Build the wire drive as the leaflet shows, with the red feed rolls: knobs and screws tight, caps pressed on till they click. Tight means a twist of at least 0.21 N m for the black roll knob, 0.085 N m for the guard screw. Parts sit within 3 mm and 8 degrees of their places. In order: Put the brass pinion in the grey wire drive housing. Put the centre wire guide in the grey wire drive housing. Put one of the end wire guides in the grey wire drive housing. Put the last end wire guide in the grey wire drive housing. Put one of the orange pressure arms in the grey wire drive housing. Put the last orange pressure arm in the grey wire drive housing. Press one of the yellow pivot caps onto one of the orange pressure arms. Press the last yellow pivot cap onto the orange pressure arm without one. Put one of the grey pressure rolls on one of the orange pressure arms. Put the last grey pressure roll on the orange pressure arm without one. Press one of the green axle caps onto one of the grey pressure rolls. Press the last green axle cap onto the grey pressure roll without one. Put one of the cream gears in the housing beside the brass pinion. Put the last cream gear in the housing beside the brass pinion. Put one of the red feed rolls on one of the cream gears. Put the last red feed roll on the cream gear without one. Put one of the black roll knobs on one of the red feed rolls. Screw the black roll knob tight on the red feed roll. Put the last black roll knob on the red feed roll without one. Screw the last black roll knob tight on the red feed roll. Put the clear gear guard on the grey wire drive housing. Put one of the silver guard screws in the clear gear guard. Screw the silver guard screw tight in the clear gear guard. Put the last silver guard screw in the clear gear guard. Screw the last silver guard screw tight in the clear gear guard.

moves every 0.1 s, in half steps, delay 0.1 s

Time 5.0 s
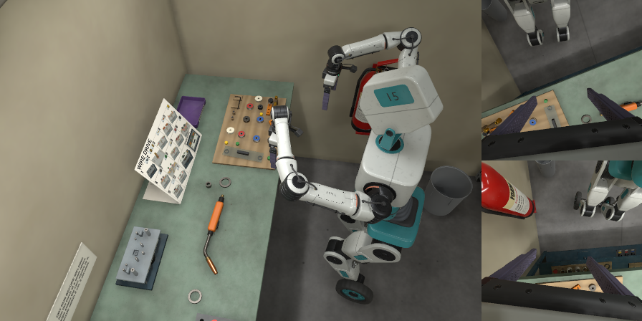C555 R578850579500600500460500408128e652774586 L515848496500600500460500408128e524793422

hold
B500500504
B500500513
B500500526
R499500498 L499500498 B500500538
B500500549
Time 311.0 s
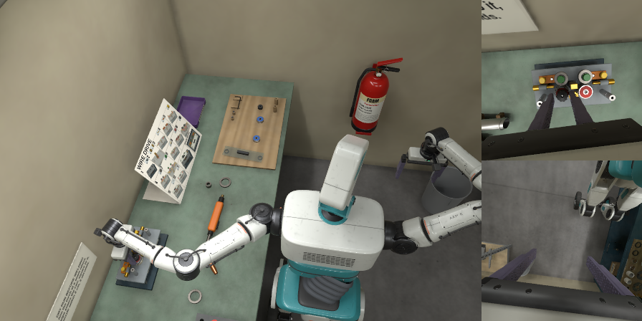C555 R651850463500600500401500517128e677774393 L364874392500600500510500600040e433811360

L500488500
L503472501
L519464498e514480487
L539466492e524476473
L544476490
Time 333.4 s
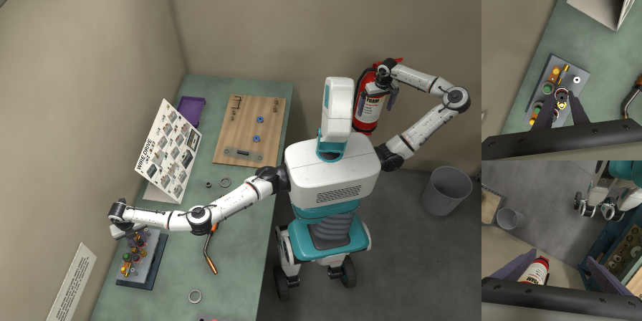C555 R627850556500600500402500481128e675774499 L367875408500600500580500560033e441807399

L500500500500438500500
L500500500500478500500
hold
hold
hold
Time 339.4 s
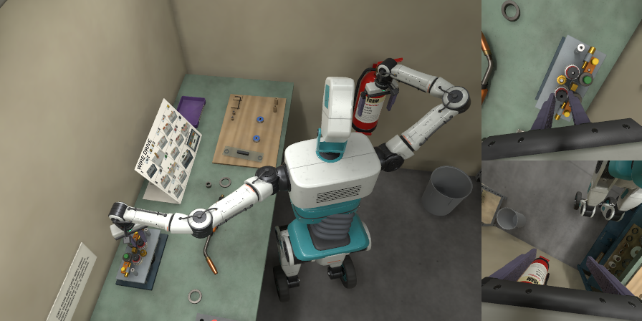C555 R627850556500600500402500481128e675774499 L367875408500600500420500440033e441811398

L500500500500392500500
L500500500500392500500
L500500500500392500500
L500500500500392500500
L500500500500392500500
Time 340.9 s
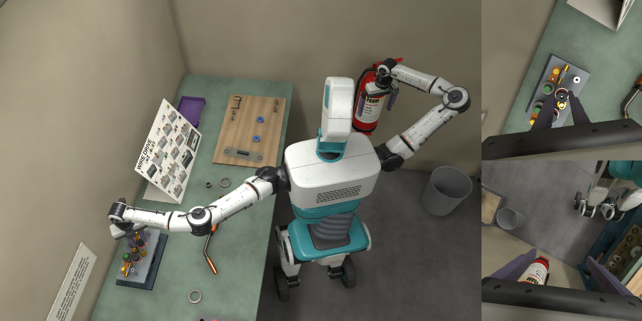C555 R627850556500600500402500481128e675774499 L367875408501600500574500568033e441808399

L500500500500438500500
L500500500500480502500
hold
hold
L500500500500500500467
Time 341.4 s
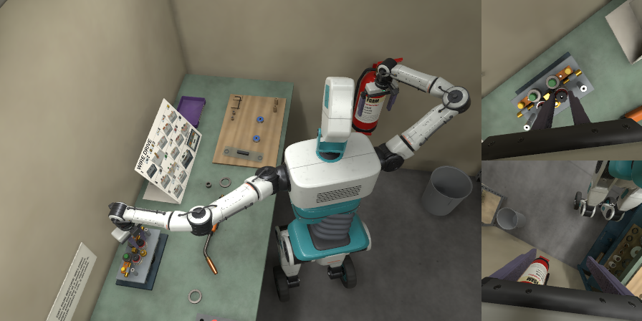C555 R627850556500600500402500481128e675774499 L367875408500600500560500580033e441807398

hold
hold
hold
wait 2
L500500502500508500500
L500500502500548500500
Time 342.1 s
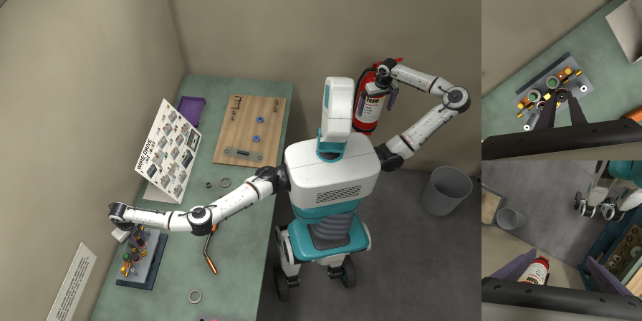C555 R627850556500600500402500481128e675774499 L367874408500600500560500580027e441807398

L500500502500588500500
L500500500500604500500
L500500500500608500500
L500500500500608500500
L500500500500608500500
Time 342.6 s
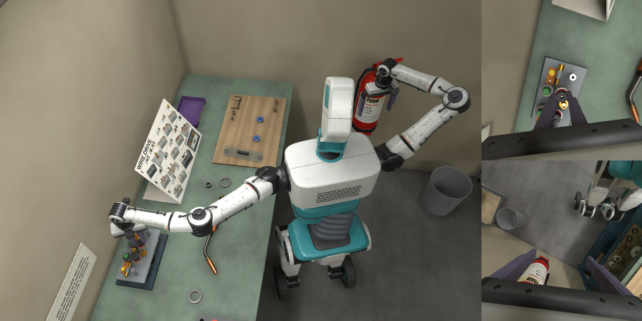C555 R627850556500600500402500481128e675774499 L367875408500600500600500505027e441809398

L498500500500608500500
L498500500500608500500
L498500500500608500500
L498500500500608500500
L498500500500608500500
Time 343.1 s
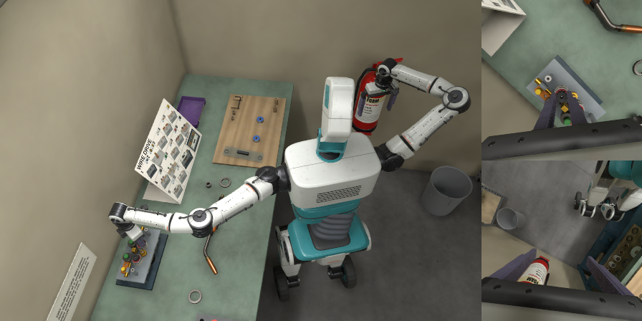C555 R627850556500600500402500481128e675774499 L367875408500600500555500416027e441811398

L498500502500608500500
L498500502500610500500
L498500502500610502500
L498500502500608502500
L498500502500608500500
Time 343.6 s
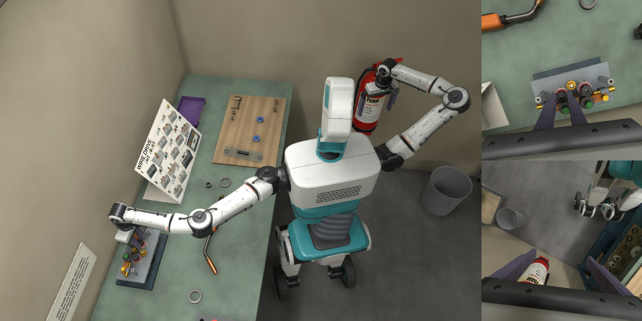C555 R627850555500600500402500481128e675774499 L367875408500600500445500416027e441812398

L498500502500608500500
L498500502500608500500
L498500504502608500500
L498500504502608500500
L498500504502610500500
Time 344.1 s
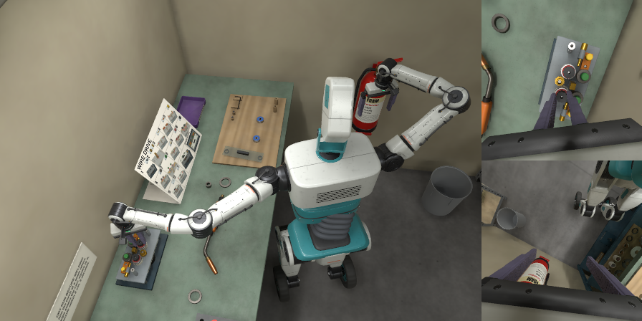C555 R627850555500600500402500481128e675774499 L367875408500600500400500494027e441813398

L498500504502610500500
L500500504502608500500
L500500504500608500500
L500500504500608500500
L500500502502602500500
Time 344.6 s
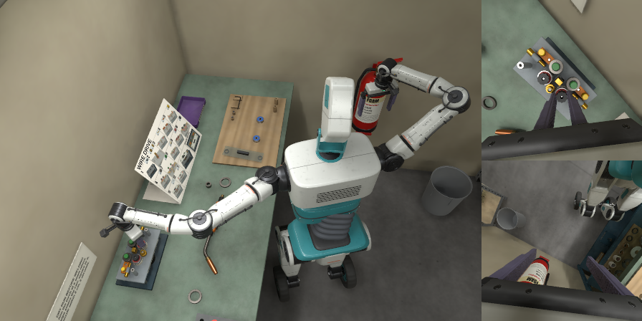C555 R627850555500600500402500481128e675774499 L367875408500600499445500584027e441813398

L500500502502562500500
L500500502502520500500
hold
hold
L500500502500500500514
L500500502500500500506
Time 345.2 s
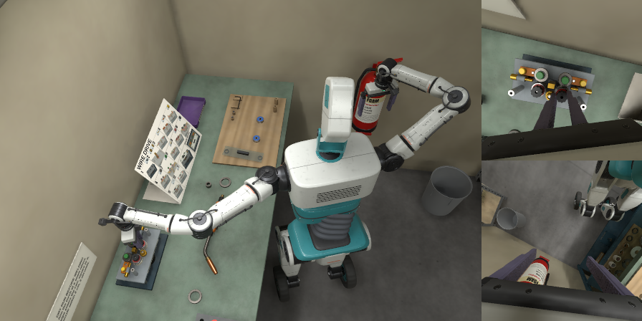C555 R627850555500600500402500481128e675774499 L367875408500600499481501598027e441813398

hold
hold
hold
hold
hold
hold
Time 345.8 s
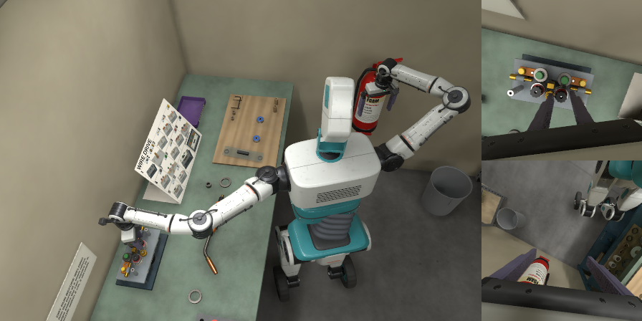C555 R627850556500600500402500481128e675774499 L367875408500600500481500598035e441813398

L500500500500492500500
L500500500500454500500
L500498500500412500500e502494500
L500498500500396500500
L500500500500392500500
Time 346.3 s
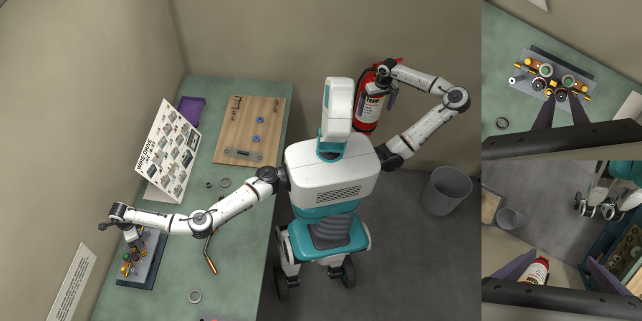C555 R627850556500600500402500481128e675774499 L367874408500600500432500573033e441813398

L500500500500392500500
L500500500500392500500
L500500500500392500500
L500500500500392500500
L500500500500392500500
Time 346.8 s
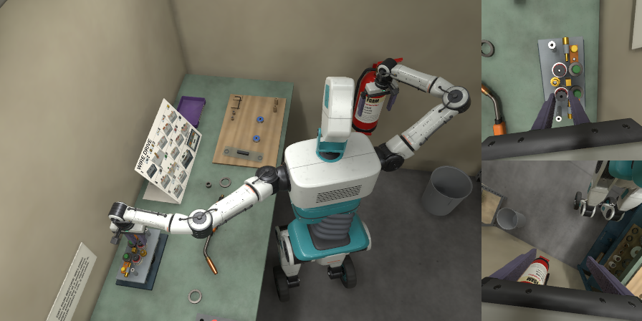C555 R627850556500600500402500481128e675774499 L367874408500600500401500488033e441812398

L500500500500392500500e498488502
L500500500500392500500
L502500498500392500500
L500500500500392500500
L500500500500392500500
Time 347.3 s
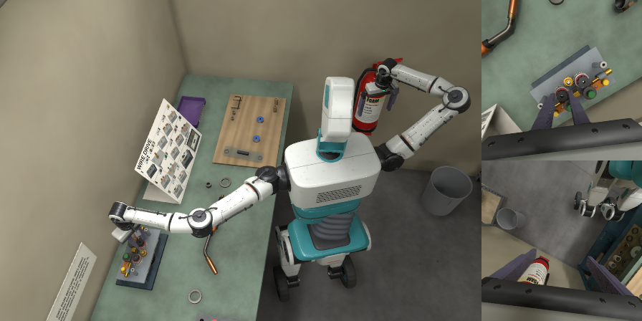C555 R627850556500600500402500481128e675774499 L367875408500600500461500408033e441811398

L500500500500392500500
L500500500500392500500
L500500500502392500500
L500500500502392500500
L500500500500392500500
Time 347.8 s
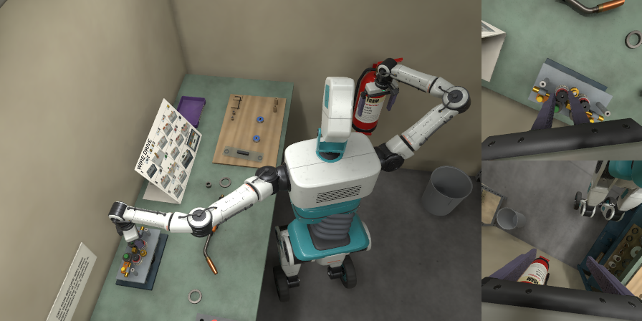C555 R627850556500600500402500481128e675774499 L367874408500600500560500420033e441810398

L500500500500392500500
L500500500500392500500
L500500500500392500500
L500500500500392500500
L500500500500392500500
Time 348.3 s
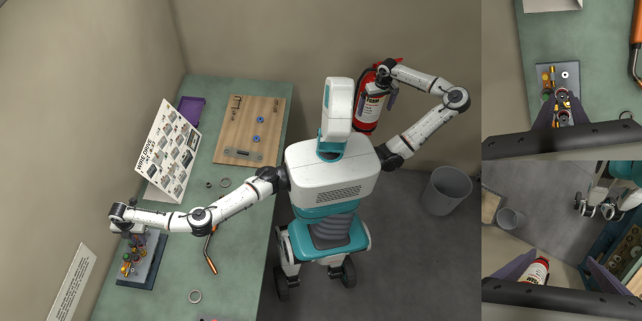C555 R627850556500600500402500481128e675774499 L367874408500600500599500512033e441809399

L500500500500392500500
L500500500500400500500
L500500500500438500500
L500500500500478500500
hold
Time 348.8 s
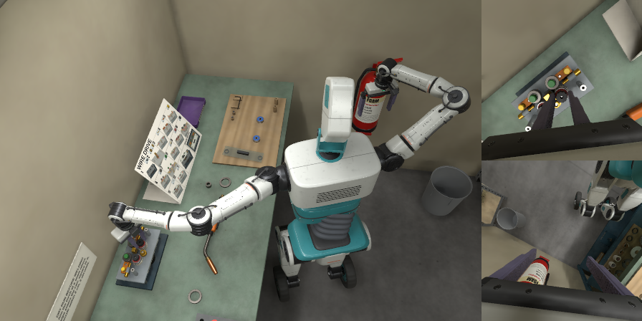C555 R627850556500600500402500481128e675774499 L367875408500600500560500580033e441808399

hold
L500500500500502500467
hold
hold
hold
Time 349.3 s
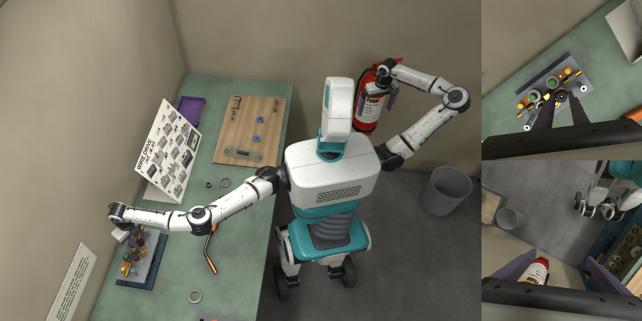C555 R627850556500600500402500481128e675774499 L367875408500600500560500580027e441808399

L500500500500508500500
L500500500500546500500
L500500500500588500500
L500500500500604500500
L500500500500608500500
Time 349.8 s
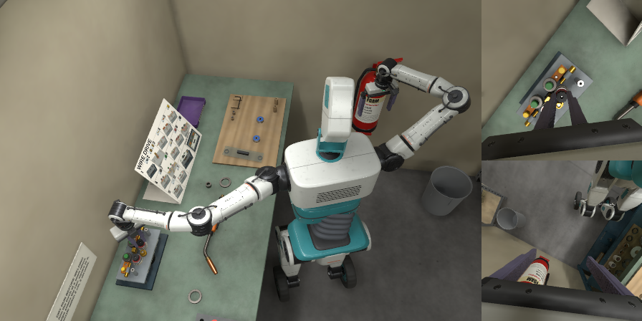C555 R627850556500600500402500481128e675774499 L367875408500600500589500545027e441809398

L500500500502608500500
L500500500502608500500
L498500500500608500500
L498500500500608500500
L498500500500608500500
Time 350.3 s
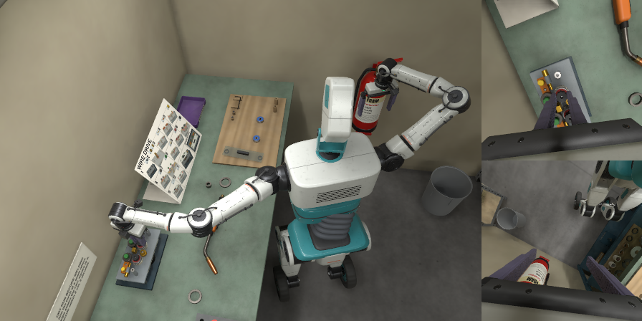C555 R627850556500600500402500481128e675774499 L367875408500600500584500445027e441811398

L498500500500608502500
L498500500500608502500
L498500500500608500500
L498500502500608500500
L496500502500610502500
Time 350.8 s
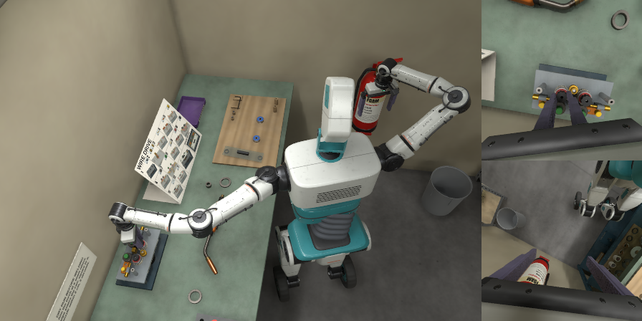C555 R627850556500600500402500481128e675774499 L367875408501600500495500400027e441812398

L496500502500610502500
L498500502502608502500
L498500502502608500500
L498500502500608500500
L498500504500608500500
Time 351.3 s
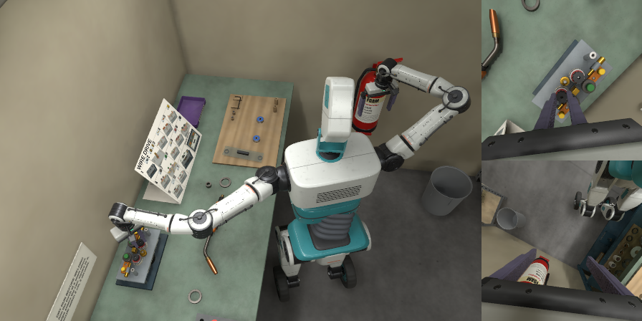C555 R627850555500600500402500481128e675774499 L367875408500600500407500464027e441813398

L498500504502608500500
L498500504502610500500
L498500504500610500500
L500500504500608500500
L500502504502608500500
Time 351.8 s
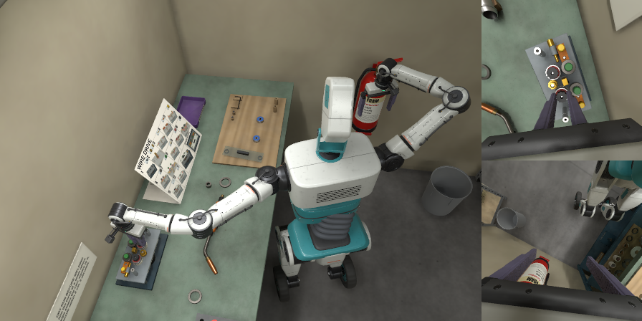C555 R627850555500600500402500481128e675774499 L367875408500600500422500563027e441813398

L500502504502608500500
L500502504500602500500
L500502504500564500500
hold
hold
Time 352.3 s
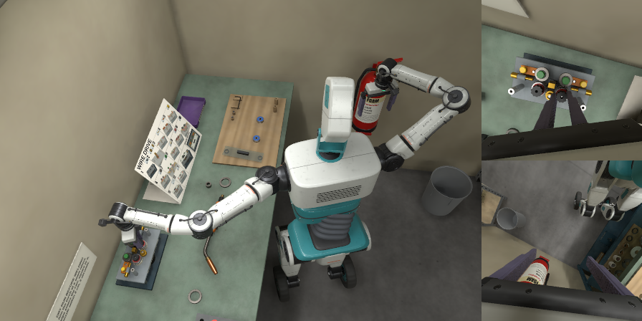C555 R627850555500600500402500481128e675774499 L366875408500600500481500598027e441814398

hold
L500500502500500500515
L500500502500500500507
hold
hold
hold
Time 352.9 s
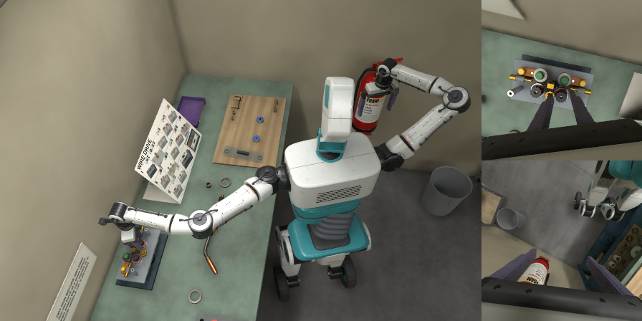C555 R627850556500600500402500481128e675774499 L366875408500600500481500598042e441814398

hold
hold
hold
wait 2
L500500500500474500500
L500500500500430500500e498490502
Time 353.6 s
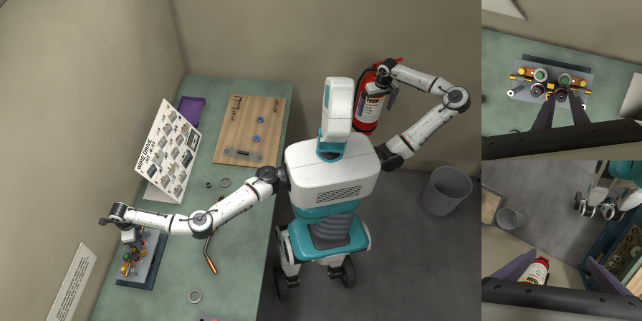C555 R627850556500600500402500481128e675774499 L367875408500600500478500598034e441814398

L500498500502400500500
L500498500500392500500
L500500500500390500500
L500500500500390500500
L500500500500390500500
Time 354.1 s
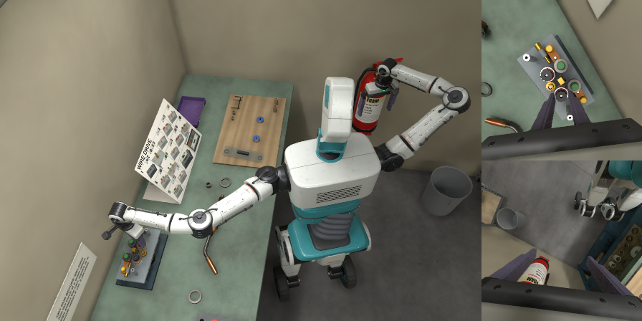C555 R627850556500600500402500481128e675774499 L367875408500600500404500528034e441812398

L500500500500390500500
L500500500500390500500
L500500500500390500500
L500500500500390500500
L500500500500390500500
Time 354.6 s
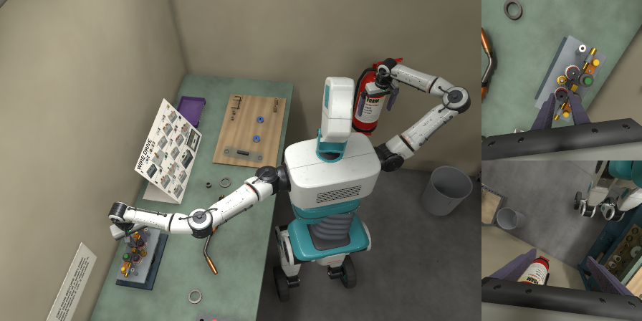C555 R627850556500600500402500481128e675774499 L366875408500600500422500437034e441812398

L500500500500392500500
L502500500502392500500
L502500500502390500500
L500500500500390500500
L500500500500390498500
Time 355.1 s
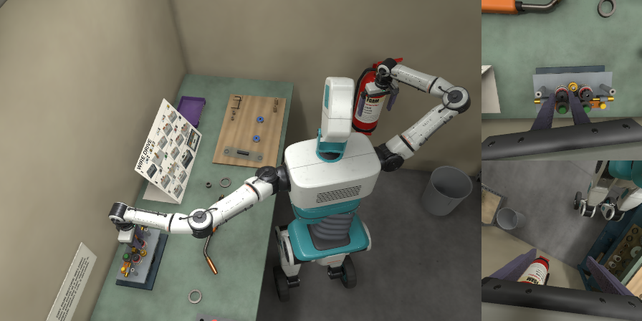C555 R627850555500600500402500481128e675774499 L367874408500600500517500401034e441811398

L500500500500390500500
L500500500500390500500
L500500500500390500500e500490502
L500500500500392500500
L500500500500392500500
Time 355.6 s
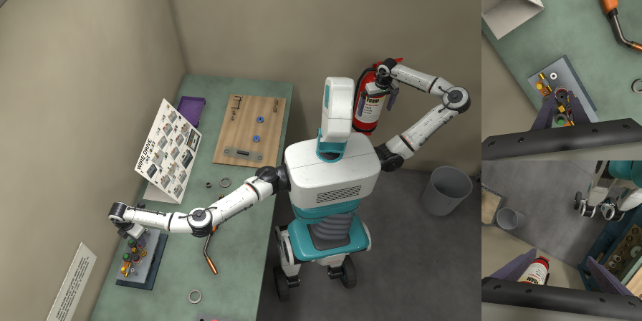C555 R627850556500600500402500481128e675774499 L367874408500600500594500467034e441809399

L500500500500390500500
L500500500500390500500
L500500500500416500500
L500500500500460502500
hold
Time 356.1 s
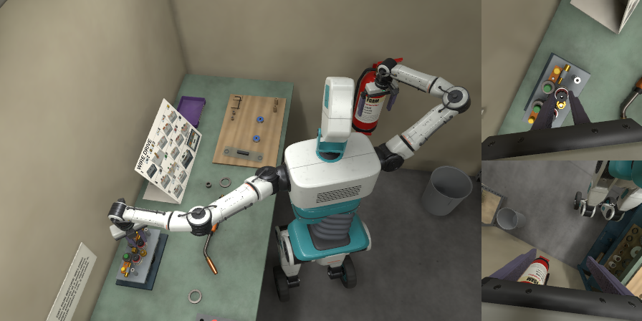C555 R627850556500600500402500481128e675774499 L367875408500600500584500555034e441808399

hold
hold
L500500500500500500467
L500500500
hold
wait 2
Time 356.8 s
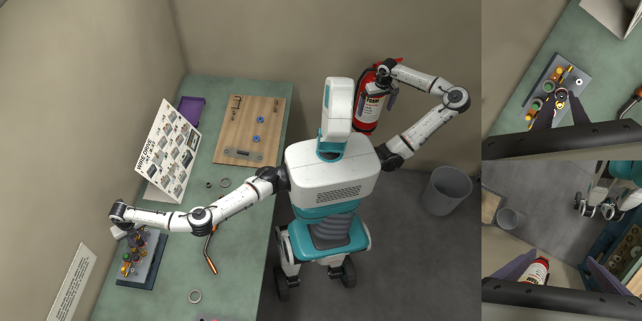C555 R627850556500600500402500481128e675774499 L367875408500600500584500555027e441808398

hold
L500500500500526500500
L500500500500572500500
L500500500500600500500
L500500500500608500500
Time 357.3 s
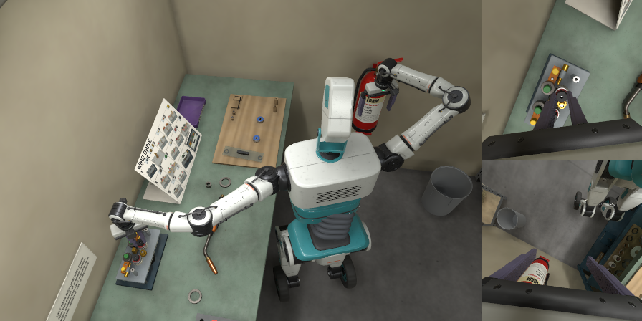C555 R627850556500600500402500481128e675774499 L367875408500600500598500522027e441809398

L500500500500610500500
L498500500500610500500
L498500500500610500500
L498500500500610500500
L498500500500610500500
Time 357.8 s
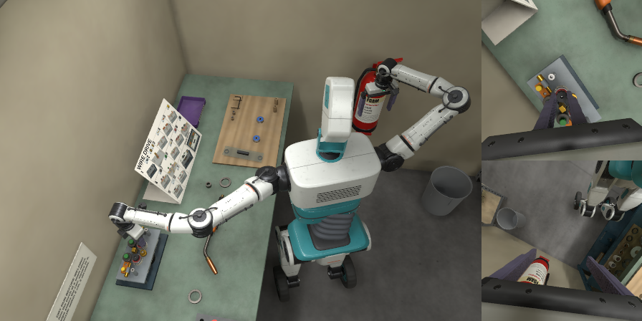C555 R627850556500600500402500481128e675774499 L367875408500600500558500419027e441811398

L498500500500610500500
L498500502500610500500
L498500502500610500500
L498500502500610500500
L498500502500610502500
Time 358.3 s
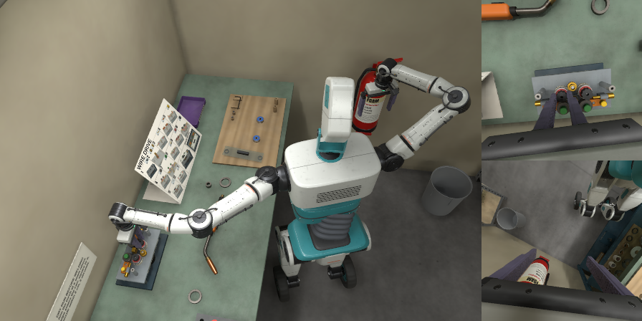C555 R627850555500600500402500481128e675774499 L367875408501600500457500410027e441812398

L498500502500610502500
L498500502500610500500
L498500502500610500500
L498500504502610500500
L498500504502610500500
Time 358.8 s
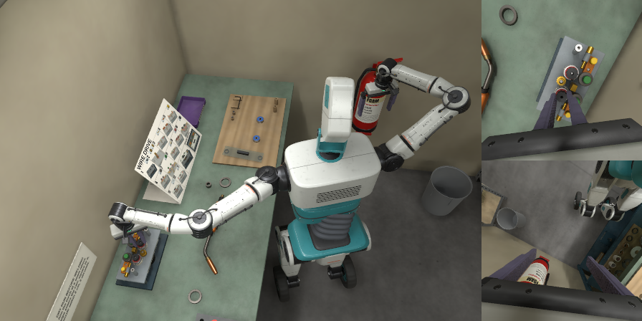C555 R627850556500600500402500481128e675774499 L367875408500600500402500482027e441813398

L498500504500612500500
L500500500500612502500
L498500500500612502500
L498500500500614500500
L498500500500614500500
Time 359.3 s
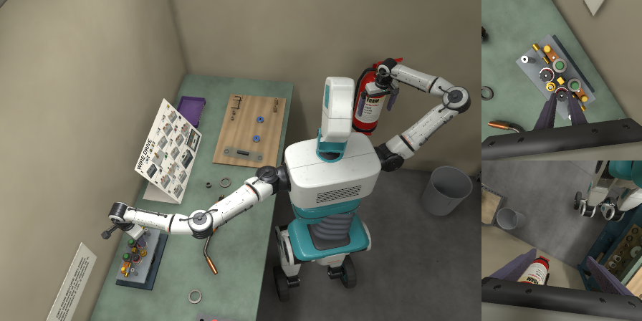C555 R627850555500600500402500481128e675774499 L367875408500600500435500576028e441813398

L498500502502586500500
L498500502502542500500
hold
hold
L500500502500502502515
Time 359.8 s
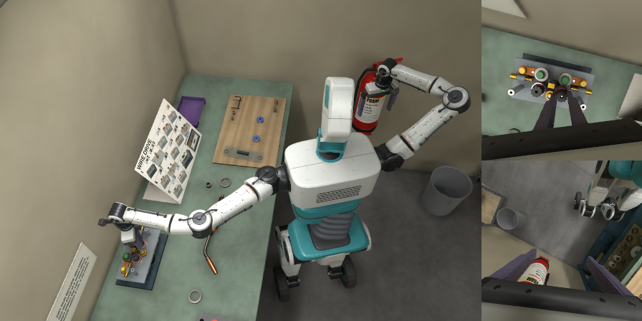C555 R627850555500600500402500481128e675774499 L367875408501600500480500598027e440814398

L500500502500502502510
hold
hold
L500496500
L502474500
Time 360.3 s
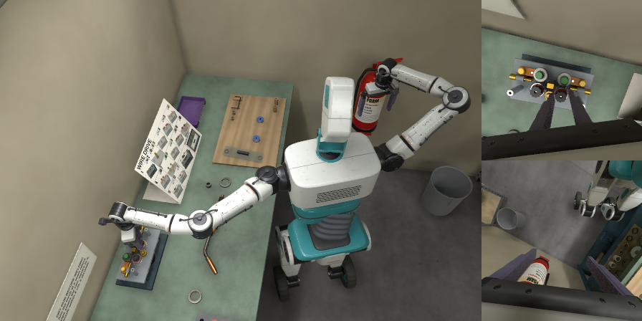C555 R627850556500600500402500481128e675774499 L366875408500600500481500598037e441813398

L509454507
L529456534500504500500
L550470560500508500500e522484474
L565490580500510498500e528490471
L575508592500510498500
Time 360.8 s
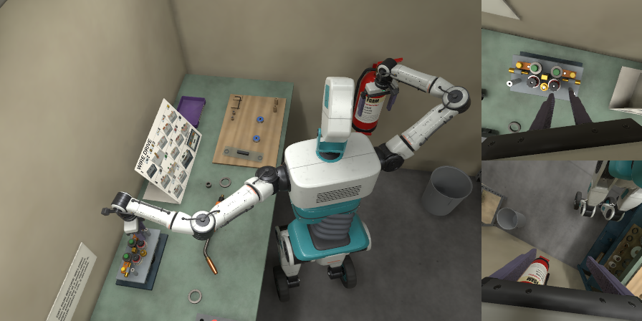C555 R627850556500600500402500481128e675774499 L374865418499600500485500599037e446809393

L579516597502510498500
L579516597502510498500
L579516597502510498500
L581516597502510498500
L581516597502510498500
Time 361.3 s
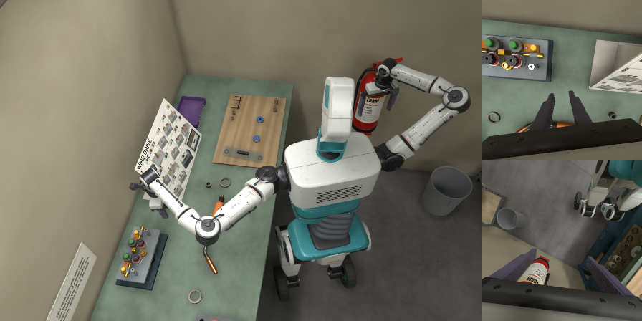C555 R627850556500600500402500481128e675774499 L396869445499600500495500600037e447810391

L579516597502510498500
L579516599502510498500e469508533
L581516597502510498500e462510546
L581514597502510498500e457512556
L581514595502510498500
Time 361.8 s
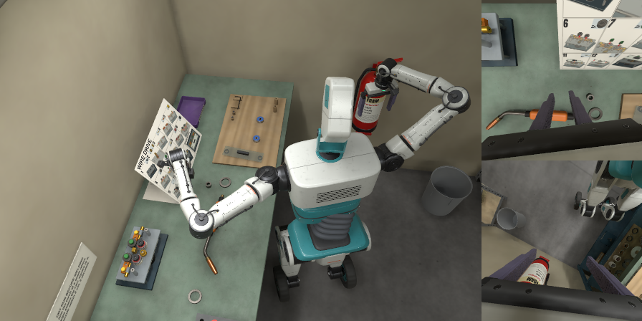C555 R627850555500600500402500481128e675774499 L418873472500600500504500600037e438812402

L581514595500510500500
L581516595500510500500
L581516595502510498500
L579514593502510498500
L579514593502510500500
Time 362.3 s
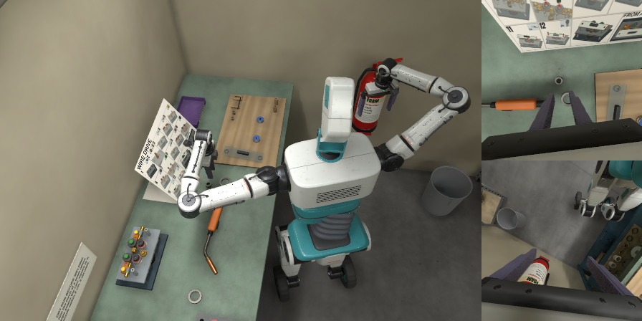C555 R627850556500600500402500481128e675774499 L441877498500600500514500599037e426817428

L581514595502510500500
L581514593502510498500e495526625
L581514591502510498500
L576514588502510500500
L567520574500510500500
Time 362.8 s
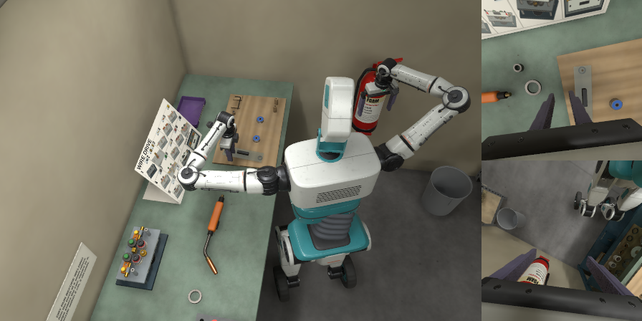C555 R627850556500600500402500481128e675774499 L465882527500600500524500597037e426825463

L543530550
L520538526502502500500
L507526509
hold
L500500500
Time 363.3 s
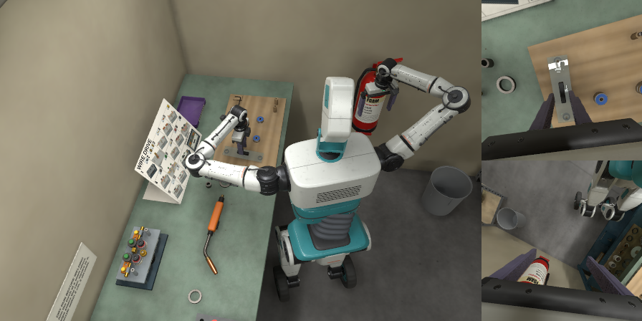C555 R627850556500600500402500480128e675774499 L472888534500600500527500596037e429829473

hold
hold
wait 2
L500500498
hold
hold
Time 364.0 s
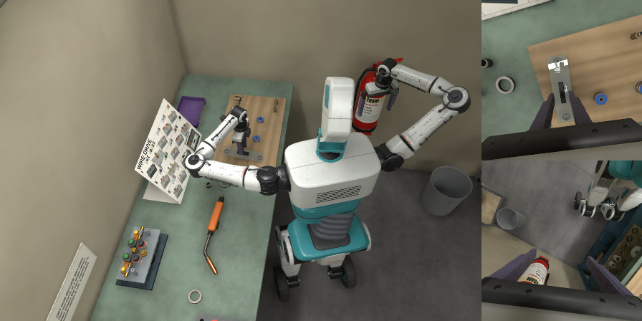C555 R627850556500600500402500481128e675774499 L472888534500600500527500596037e429829472

hold
L498516502
L496530504
L498532502
L500526500
L500516500
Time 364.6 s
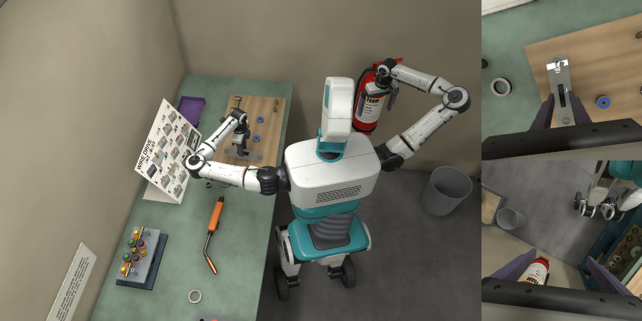C555 R627850556500600500402500481128e675774499 L471894534500600500527500596037e429831472

hold
hold
hold
L500498500500500500463
hold
L500500500
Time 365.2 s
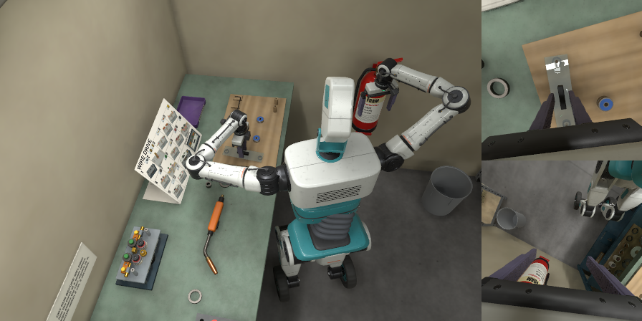C555 R627850556500600500402500481128e675774499 L471895534500600500527500596037e429831472

hold
hold
hold
L500486498
L498462498
